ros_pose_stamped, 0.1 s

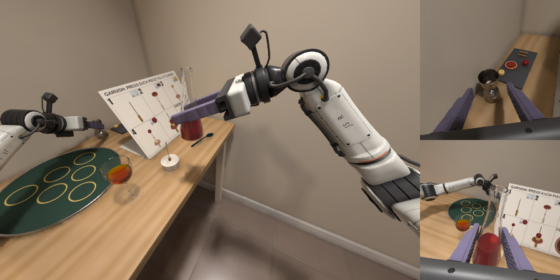R 477 87 262, 19 89 -42, 98 -21 0, 48. L 688 577 80, 80 16 -57, 19 -98 0, 74. Base. Head 3 36. Camera 157 4 419, 80 4 -59, 4 -100 0
right_pose: {position: {x: 0.4769, y: 0.0872, z: 0.2619}, orientation: {x: -0.656, y: -0.530, z: -0.418, w: 0.338}}
right_gripper: {position: 0.0477}
left_pose: {position: {x: 0.6882, y: 0.5769, z: 0.0804}, orientation: {x: -0.883, y: -0.088, z: -0.460, w: 0.043}}
left_gripper: {position: 0.0735}
base: {forward: 0.0000, left: 0.0000, turn_left: 0.000}
head: {pan: 0.045, tilt: 0.637}

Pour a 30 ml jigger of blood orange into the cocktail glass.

right_pose: {position: {x: 0.4769, y: 0.0870, z: 0.2625}, orientation: {x: -0.655, y: -0.531, z: -0.418, w: 0.338}}
right_gripper: {position: 0.0377}
left_pose: {position: {x: 0.7060, y: 0.5808, z: 0.0684}, orientation: {x: -0.883, y: -0.084, z: -0.460, w: 0.041}}
base: {forward: -0.0002, left: 0.0000, turn_left: 0.000}
